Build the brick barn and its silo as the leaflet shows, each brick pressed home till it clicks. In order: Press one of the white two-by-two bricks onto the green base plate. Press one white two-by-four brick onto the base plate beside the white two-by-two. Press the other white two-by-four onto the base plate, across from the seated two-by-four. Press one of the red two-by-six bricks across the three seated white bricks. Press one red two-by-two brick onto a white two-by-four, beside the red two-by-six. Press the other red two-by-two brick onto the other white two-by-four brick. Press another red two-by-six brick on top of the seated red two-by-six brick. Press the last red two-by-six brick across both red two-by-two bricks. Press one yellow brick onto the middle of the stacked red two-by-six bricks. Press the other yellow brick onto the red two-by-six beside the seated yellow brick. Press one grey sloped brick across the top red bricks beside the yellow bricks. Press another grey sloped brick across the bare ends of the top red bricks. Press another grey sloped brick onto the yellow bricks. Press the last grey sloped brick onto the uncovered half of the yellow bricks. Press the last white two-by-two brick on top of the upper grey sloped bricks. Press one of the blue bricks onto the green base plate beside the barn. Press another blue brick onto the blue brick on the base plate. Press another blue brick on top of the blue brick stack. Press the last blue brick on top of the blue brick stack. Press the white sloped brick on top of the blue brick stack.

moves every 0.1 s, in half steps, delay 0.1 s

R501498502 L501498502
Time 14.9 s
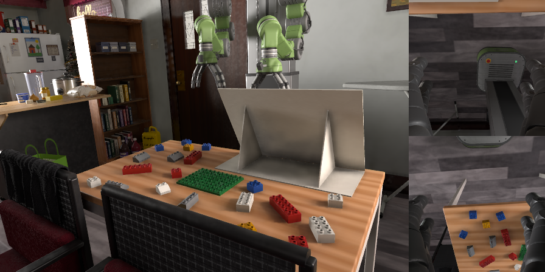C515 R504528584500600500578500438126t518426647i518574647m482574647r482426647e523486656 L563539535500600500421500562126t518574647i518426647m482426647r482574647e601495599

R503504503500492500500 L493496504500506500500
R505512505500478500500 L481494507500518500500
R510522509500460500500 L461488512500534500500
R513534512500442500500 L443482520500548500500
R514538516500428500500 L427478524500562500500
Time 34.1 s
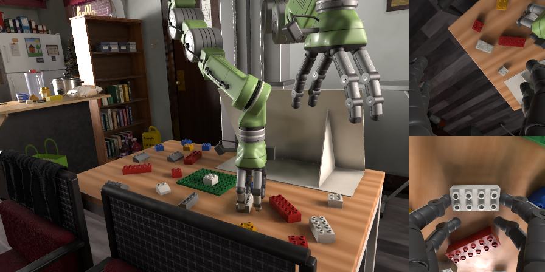C515 R527584413500600500531500595059t519460647i518536647m482531646r482470646e502489479 L555522373500600500472500596126t518574647i518426647m482426647r482574647e559481447

Rt500535489i500451478m500465482r500535482
R499496504t500539487i500449476m500478489r500522489
R499478504i500448475m500481491r500519491e496494507
R498454506498504499500r500519490
R494434521500522500500m500480488r500520488
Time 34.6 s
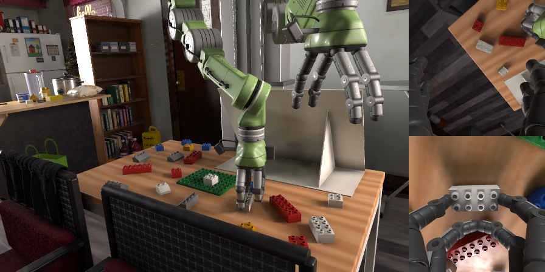C515 R527582414500600500531500595056t519461646i518534646m482505639r482495639e502489480 L555522373500600500472500596126t518574647i518426647m482426647r482574647e559481447

R490426537500538500500
R490436537500538500500
R492456531502530501500
R495478517502518501500
hold
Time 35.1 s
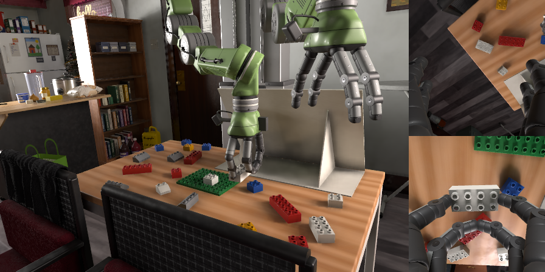C515 R525566420500600499555500584056t519461646i518534646m482505639r482495639e497491492 L555522373500600500472500596126t518574647i518426647m482426647r482574647e559481447

hold
hold
R499496504 L499496504
R499488504e501480498 L498486506
R499472504e501464498 L499472504
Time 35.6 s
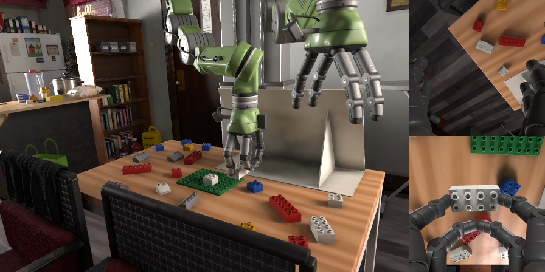C515 R525566421500600500557500582056t519461646i518534646m482505639r482495639e497491492 L555522373500600500472500596126t518574647i518426647m482426647r482574647e559481447

R499458502 L499458502
R499456504e500460500 L501456502e499464496
R499460504e501452498 L499458504e501462498
R502470501e501460496 L499470502e500470500
hold
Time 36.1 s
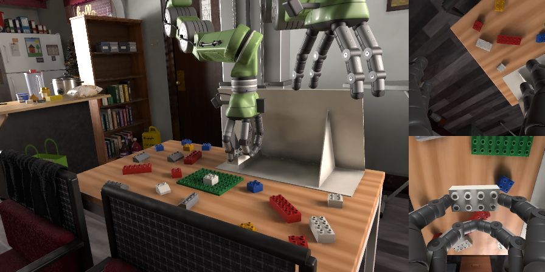C515 R524556421500600500557500582056t519461646i518534646m482505639r482495639e497481492 L555512373500600500472500596126t518574647i518426647m482426647r482574647e559471447

R499498502
hold
L499496504
hold
R497502510 L501504504500502500500t500495500i500505500m500505500r500495500
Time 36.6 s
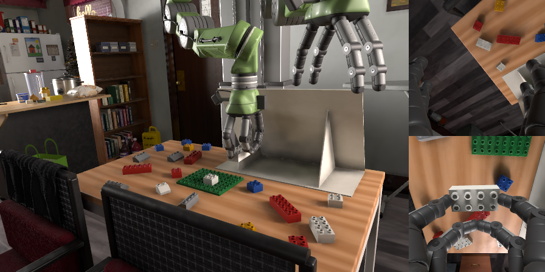C515 R525555421500600500557500582056t519461646i518534646m482505639r482495639e497479492 L555511373500600500472500596126t518574647i518426647m482426647r482574647e559470447

R494514523500502500500 L502524507500504500500t500490500i500510500m500510500r500490500
R488530542500504500500 L505550512500508500500t500489500i500512500m500512500r500488500
R482548568498504499500 L510582515500514500500t500490500i500510500m500510500r500490500
R475562584498504499500 L513606520498518499500i500504500m500504500r500496500
R472574586500504500500 L515622523498522499500t500499500i500502500m500502500r500498500
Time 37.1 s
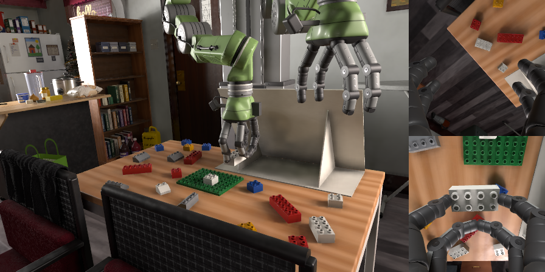C515 R522561429500600500559500581056t519461646i518534646m482505639r482495639e494484500 L556522374500600501478499598106t518561647i518439647m482439647r482561647e559477449

R477572568500504500500 L515630523498524499500t500494502i500519501m500519501r500481501
R488560538 L517634521498524499500t500502500i500502500m500502500r500498500
R496542514 L517632521498524499500t500497500i500505500m500505500r500495500
R499520504 L513624520498520499500t500501499i500492499m500492499r500508499
L510608517498516499500t500500499
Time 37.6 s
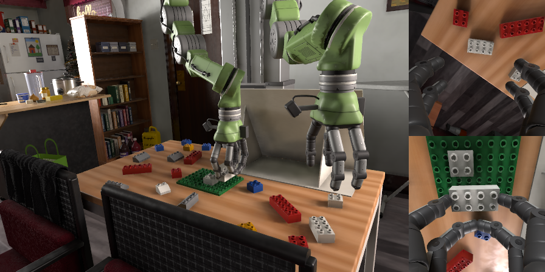C515 R517578443500600500561500579056t519461646i518534646m482505639r482495639e490491511 L560557380500600501499499600094t518558648i518447647m482447647r482553648e560491456

L505576512
L500546506498504499500
L499520504
hold
hold
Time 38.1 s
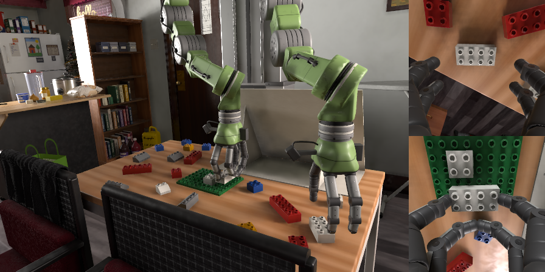C515 R517579443500600500561500579056t519461646i518534646m482505639r482495639e490491511 L562576382500600501507499600099t518558647i518442647m482442647r482558647e561496457

R495504505500502500500
R489508509
R487508509
R492506508
R496506505
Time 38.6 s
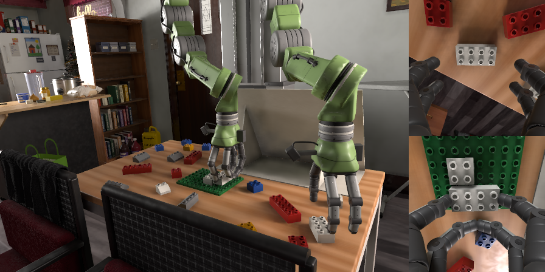C515 R515580444500600500561500579056t519461646i518534646m482505639r482495639e489491512 L562576382500600500507500600099t518558647i518442647m482442647r482558647e561496457

R499506504
R499512502501502498500
R499520504
R498524508
R497528510
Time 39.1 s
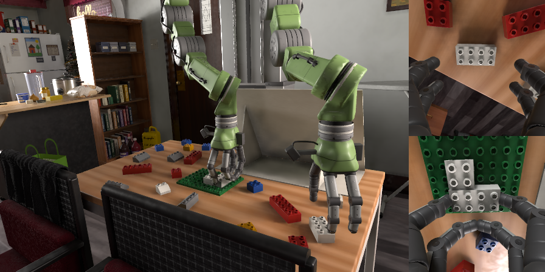C515 R515582444500600500562500578056t519462646i518534646m482505639r482495639e489492512 L562576382500600500507500600099t518558647i518442647m482442647r482558647e561496457

R495530511
R497532512
hold
hold
hold
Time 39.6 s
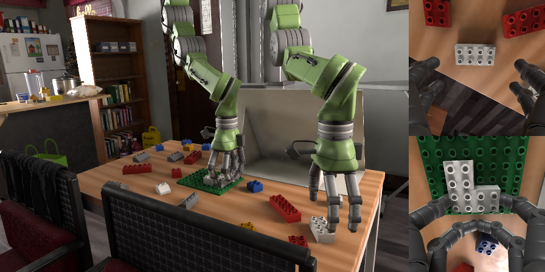C515 R515583445499600499562501578056t519461645i518534645m482505639r482495639e490492511 L562576382500600500507500600099t518558647i518442647m482442647r482558647e561496457

R498518508t500520496i500471493m500489495r500511495 L499508498t500491500i500505500m500505500r500495500
R499508504t500501500i500499501m500499500r500501500 L499516496t500486500i500511500m500511500r500489500
R499504502501500498500t500499500i500501500m500501500r500499500 L499524498t500488500i500512500m500512500r500488500
R500500500t500499500i500501500 L498528499i500512500m500512500r500488500
R500498500t500499500i500501500m500501499r500499499 L500524500i500512500m500512500r500488500
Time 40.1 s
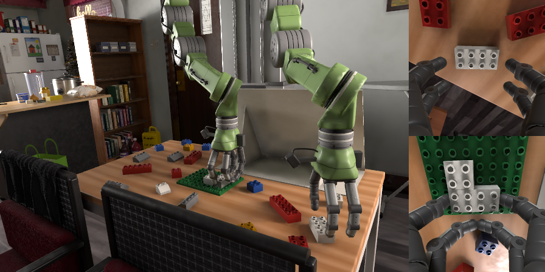C515 R515583445499600501562500579061t519459645i518536646m482507640r482493640e490492511 L561580382500600500507500600075t518545647i518453647m482453647r482547647e561496456

R499492502t500498500i500501500m500502500r500498500 L501518504498500501500t500498500i500512500m500512500r500488500
R501478504t500492501i500508501m500516504r500484504 L499510504t500495500i500511500m500511500r500489500
R501468504t500490501i500511501m500529506r500471506 Lt500492500i500505500m500505500r500495500
R499476502t500494501i500508501m500530506r500470506 L499500502t500499500i500501500m500501500r500499500
Rt500499500i500502500m500521503r500479503 Lt500487498i500520495m500518495r500482495
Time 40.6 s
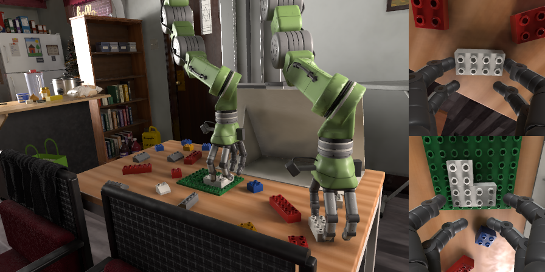C515 R515578445500600500562500578080t519449646i518546647m482532646r482468646e489491513 L561584382500600500507501600061t518541647i518464647m482467647r482533647e561497455

Rt500503500i500498500m500511501r500489501 Lt500474494i500539486m500535487r500465487
Rt500504500i500498500m500505500r500495500 Lt500464489i500549477m500543479r500457479
R499498504t500504500i500498500m500501500r500499500 L499496502m500528485r500472485
R495482505500502500500t500506500i500497500 L499480504t500460486i500552475m500520490r500480490
R485464508500508500500t500508500i500488499m500488499r500512499 L492462506500504500500
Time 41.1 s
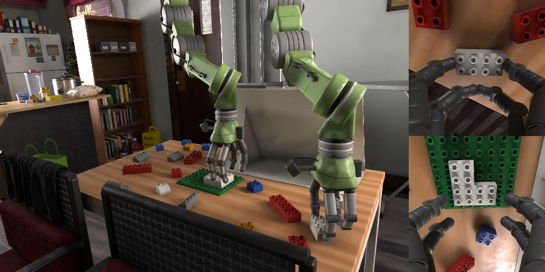C515 R515576444500600500562500578072t519455646i518544647m482543647r482458647e489491514 L561582381500600500507500600056t518539646i518467646m482495638r482505638e561497456

R459454522500524500500t500502500i500498500m500499500r500501500 L467450516500524500500t500461487
R430454535500540500500t500501500m500502500r500498500e474486551 L439448527500544500500e492502531
R407462543500554500500t500499500 L415458537500560500500
R394470546500564500500 L402470542501570498500
R390476545499570502500i500501500 L397476542500574500500
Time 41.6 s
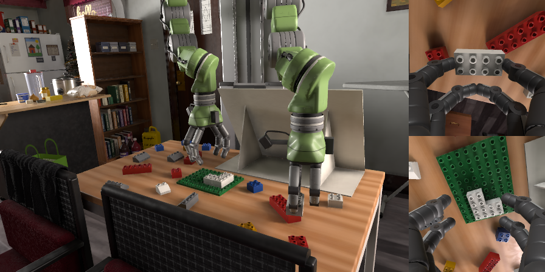C515 R495566453501600500588499548067t519458646i518541647m482541647r482459647e482488528 L544571388501600499548500588056t518539646i518466646m482495639r482505639e559496464

R395476544501570502500 L396478540502574501500
R404478542502568501500 L396480540502576501500
R415480537501560502500 L396480538501574502500
R436486530501546502500 L394478537501574502500
R457490521501532502500 L394478537502574501500
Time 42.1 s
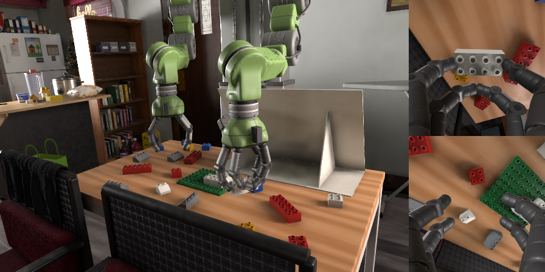C515 R471560462501600500600499494067t519458646i518541647m482541647r482459647e482487538 L516565398501600499593500537056t518539646i518466646m482495639r482505639e555496464

R478494513 L392478539502576501500
R493498504499506502500 L394480539501574502500
L403482538501568502500
R502500501500500500500 L414484533500560500500
L435488524500546500500
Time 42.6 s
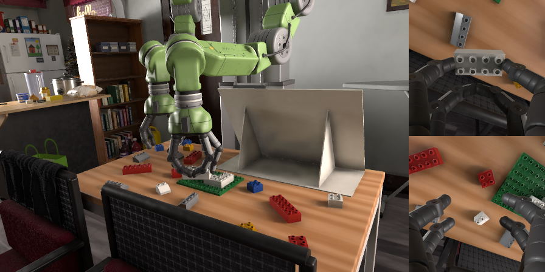C515 R468559464500600500599500486067t519458646i518541647m482541647r482459647e483487539 L491561407501600499597499477056t518539646i518466646m482495639r482505639e548494460

L458490518501532502500
L481494509501516502500
hold
L501500502
hold
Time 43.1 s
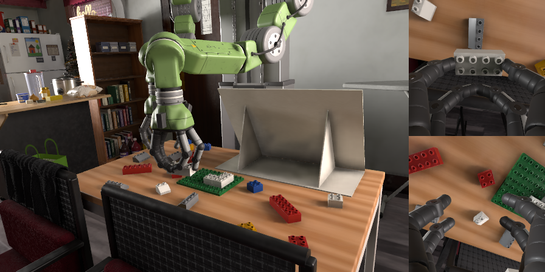C515 R468559464500600500599500486067t519458646i518541647m482541647r482459647e483487539 L483559410500600500591500458056t518539646i518466646m482495639r482505639e543493458

B500500501
B498503508
B495507522
B491512538
B487516551
B484519561
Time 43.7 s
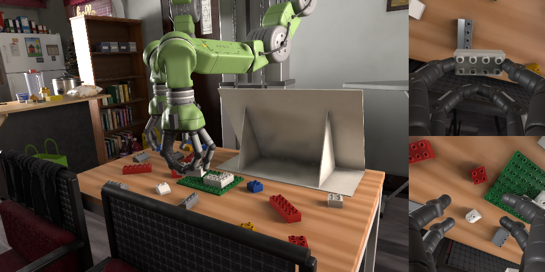C515 R474560460501600500600499492067t519458646i518541647m482541647r482459647e485487536 L492559407501600500593499464056t518539646i518466646m482495639r482505639e550493459

R506498502 B483521568
B483522570
B483521569
B484519563
L498498501 B487516553
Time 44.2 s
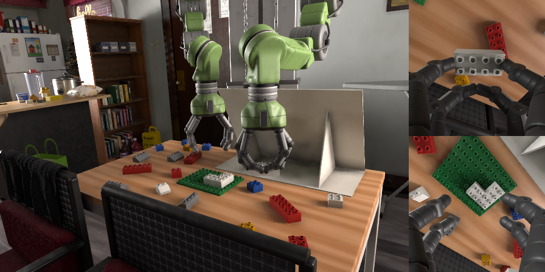C515 R506559448500600500599500517067t519458646i518541647m482541647r482459647e497487525 L536559402500600500599500488056t518539646i518466646m482495639r482505639e578493467

B491513541
B494508527
hold
hold
hold
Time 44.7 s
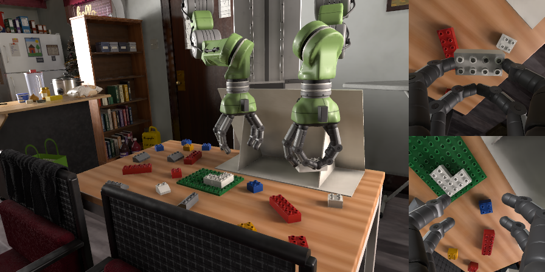C515 R523559446500600500595500530067t519458646i518541647m482542647r482459647e504487520 L560559404500600500600500502056t518539646i518466646m482495639r482505639e592493473

hold
hold
hold
R487494494500506500500 L495500509500508500500
R464490482500514500500 L485500517500518500500
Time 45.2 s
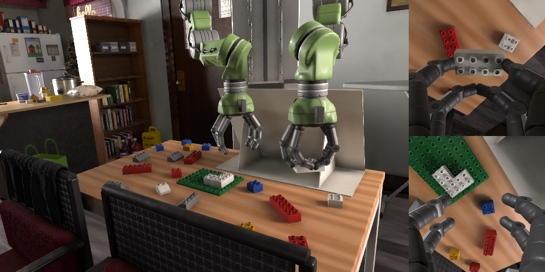C515 R522559446500600500596500529067t519458646i518541647m482542647r482459647e504487520 L558559404500600500600500501056t518539646i518466646m482495639r482505639e592493473

R435484466500526500500 L472502528500528500500
R411480453500534500500 L459504536500538500500
R394484446499540502500 L450506546500550500500
R385486450499546502500 L444508553500558500500
R379482473499558502500 L441510556500560500500
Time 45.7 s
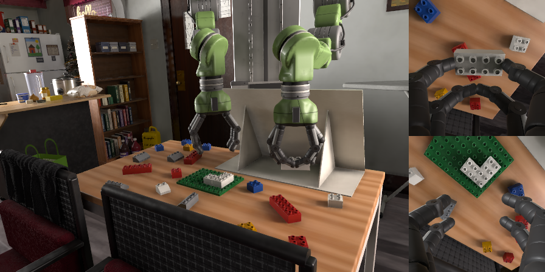C515 R503556435501600500600499505067t519458646i518541647m482542647r482459647e505487512 L549560411501600499596499471056t518539646i518466646m482495639r482505639e591494477

R377476502499566502500 L439510558499562502500
R381472526499570502500 L441510558501564502500
R385466541499572502500 L442512559502562501500
R388466552501572502500e487488501 L442512559500562500500
R393468558501568502500e488488499 L442512559500562500500
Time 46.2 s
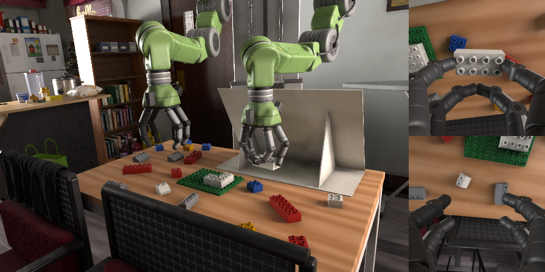C515 R471549436501600499585499447067t519458646i518541647m482542647r482459647e502486507 L533564426500600499564499423056t518539646i518466646m482495639r482505639e588495480

R403470567501558502500e491488504 L443512557502564501500
R418474571501544502500 L441510556501562502500
R441480558502530501500 L441510558501562502500
R462486541502520501500 L442512559500562500500
R482492522 L441510558500562500500
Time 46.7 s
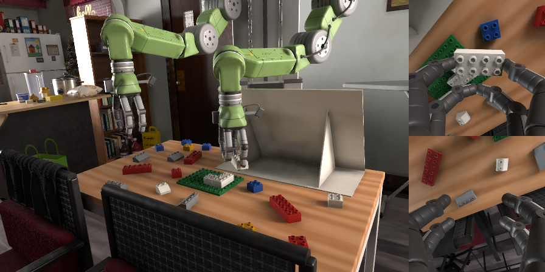C515 R445542453501600499550499413067t519458646i518541647m482542647r482459647e499483508 L515567443500600499504499400056t518539646i518466646m482495639r482505639e580496482

R496496507501502502500 L441512558502560501500
L439514556501558502500
L442518553501558502500
L452524545499550502500
L463530538499538502500
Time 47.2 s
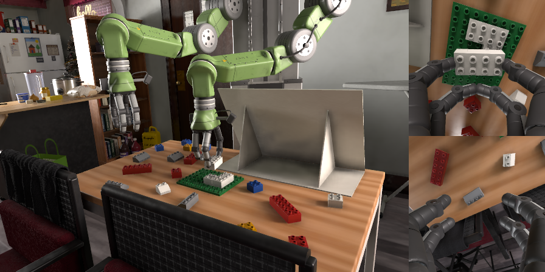C515 R443542454500600500548500412067t519458646i518541647m482542647r482459647e499483508 L499571457500600500455500411056t518539646i518466646m482495639r482505639e571494482

L479532523500522500500
L494526509
L501514502501502502500
L504504501
L502500501
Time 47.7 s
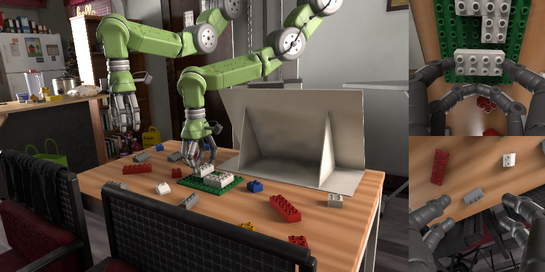C515 R444542454500600500548500412067t519458646i518541647m482542647r482459647e499483508 L494579462500600500438500421056t518539646i518466646m482495639r482505639e565493483

hold
hold
hold
L504498501
hold
hold
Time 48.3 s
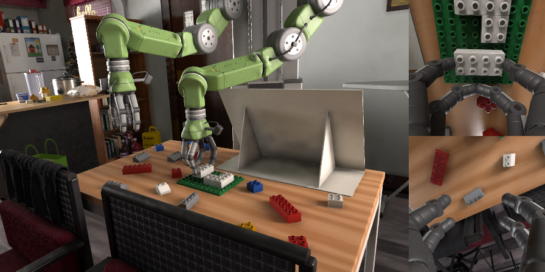C515 R444542454500600500548500412067t519458646i518541647m482542647r482459647e499483508 L494579462500600500438500421056t518539646i518466646m482495639r482505639e565493483

hold
L505502495
L509506490
L508508492
L507506496
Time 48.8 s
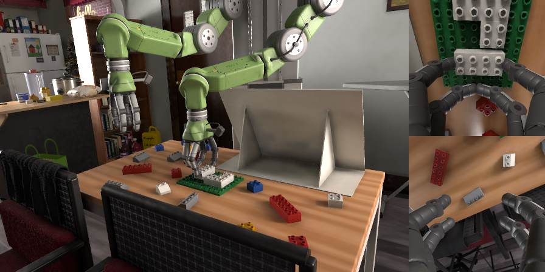C515 R444542454500600500548500412067t519458646i518541647m482542647r482459647e499483508 L495580460500600500438500421056t518539646i518466646m482495639r482505639e565493482

L504504499
L504506501
L504514501
L506522502
L508524502502500499500
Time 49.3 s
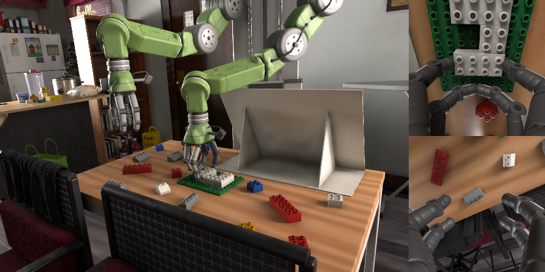C515 R444541454500600500548500412067t519458646i518541647m482542647r482459647e499483508 L495582460500600500438500421056t518538646i518466646m482495639r482505639e565493482

L510530503
L512530503
L514532504
L514534504504500499500
hold
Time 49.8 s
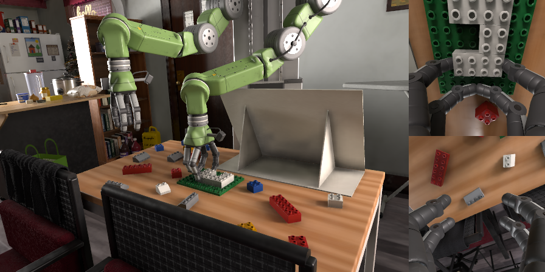C515 R444541455500600500548500412067t519458646i518541647m482542647r482459647e499483508 L495583460500600500438500421056t518537645i518465645m482495639r482505639e563493481

hold
L510520503t500471492i500543485m500516491r500484491
R499498498 L506508502502500501500t500490499i500516498m500506498r500494498
L504504501t500501500i500500501m500499500r500501500
R502498499 L502500501t500501500i500499500
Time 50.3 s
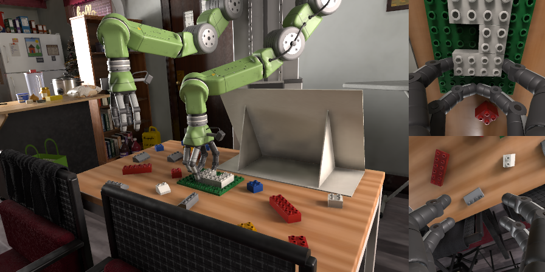C515 R444541454500600500548500412067t519458646i518541647m482542647r482459647e499483508 L495583460501600500438500421058t518538646i518464646m482494640r482506640e563493481

R512500493500496500500 L502498501t500501500m500499499r500501499
R521504483500490500500 L504494501499500502500t500502500i500499500m500498500r500502500
R535508472500482500500 L504478501t500506500i500496500m500492502r500508502
R546512461500474500500 L507460498499498502500t500512500i500489500m500476505r500524505
R558518447500468500500 L528446481500490500500t500509501i500491501m500469506r500531506
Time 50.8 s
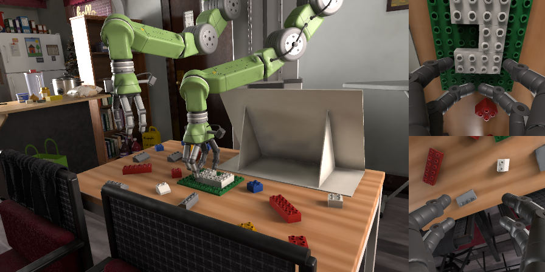C515 R449543449500600500556500417067t519458646i518541647m482542647r482459647e499484508 L495580459500600500438500421068t518543646i518460646m482488641r482512641e564493482

R568522440498464499500 L555442459500480500500t500503501i500496500m500474504r500526504
R577526444498464499500 L579452439500472500500t500498501i500502500m500485502r500516502
R582528452498464499500 L595466426500466500500t500496500i500503500m500493500
R586528457498466499500 L602476424501462498500t500496500m500496500
R589526462498468499500 L604480425501462498500t500496500
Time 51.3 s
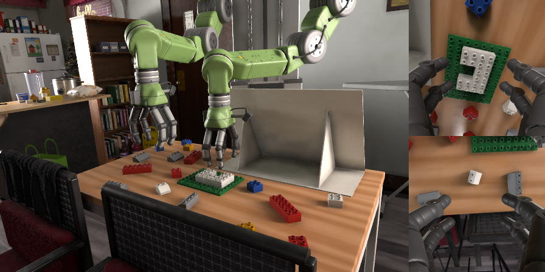C515 R468550435500600500580500440067t519458646i518541647m482542647r482459647e501486505 L513567445499600500458500409076t518547647i518455647m482457646r482543647e579496482

R591528465498470499500 L605484427501462498500t500498500r500501500e548510505
R591528465498470499500e508502486 L606486430498462499500e544510506
R591526465500470500500 L610488433498464499500e539506509
R591524465499470498500 L613490435499464498500e531500507
R591524465499470498500 L614492438499464498500e526500505
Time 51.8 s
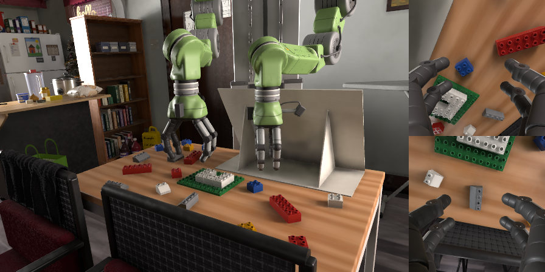C515 R493557425499600500594501465067t519458646i518541647m482542647r482459647e503487501 L542563426499600500491500400073t518544647i518455647m482456646r482544647e592498484

R592522465498470499500 L614492440499464498500e520500501
R592522465498470499500 L615492444499464498500e517500498
R592522465499470498500 L615492451499462498500
R592518465501470498500 L617490459499454498500
R592518465501470498500 L618488472501446498500
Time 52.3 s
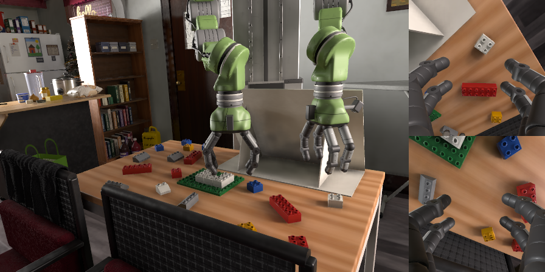C515 R518564415499600500600501493067t519458646i518541647m482542647r482459647e507489492 L572561412499600500526500403073t518544647i518455647m482456646r482544647e598498485

R592522465499472498500 L611488487501444498500
R588526466498474499500 L600492498499444498500
R574528471498476499500 L576496504499456498500
R556530478499482498500 L550498505501470498500
R535532487499488498500 L524500502501484498500
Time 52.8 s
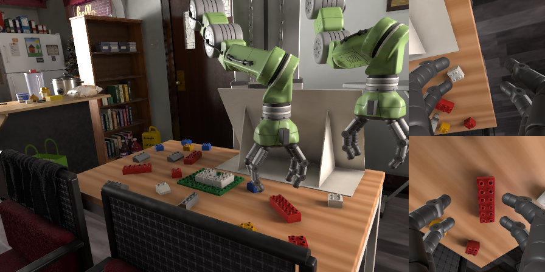C515 R541571406499600500598501518067t519458646i518541647m482542647r482459647e517487478 L598559409499600500566500425073t518544647i518455647m482456646r482544647e601497487

R516528494 L506500502
R504514499
hold
hold
R497500503
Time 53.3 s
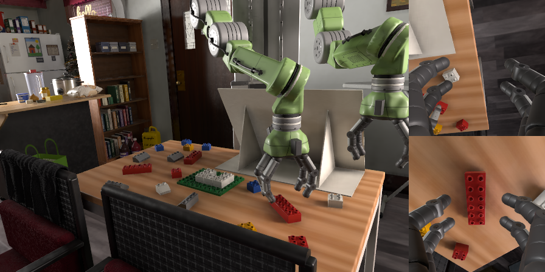C515 R545576405500600500598500521067t519458646i518541647m482542647r482459647e520487473 L600559409500600500569500428073t518544647i518455647m482456646r482544647e602497487

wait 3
R498498501 L498498501
R498498501
hold
hold
R499508502t500506500i500494500m500494500r500506500
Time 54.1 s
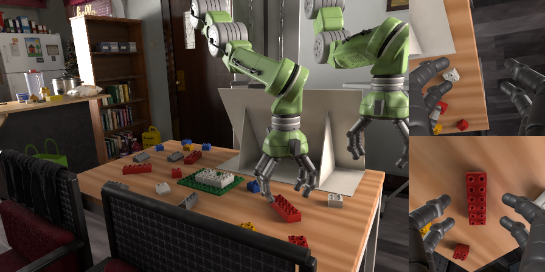C515 R544576405500600500598500521067t519458646i518541647m482542647r482459647e520487473 L600559409500600500569500428073t518544647i518455647m482456646r482544647e601497487

R499516502t500511500i500489500m500489500r500511500e503494488
R499524502t500512500i500488500m500488500r500512500 Le499504502
R499528502t500512500i500488500m500488500r500512500
R499526502t500512500i500488500m500488500r500512500
R499518502t500512500i500488500m500488500r500512500
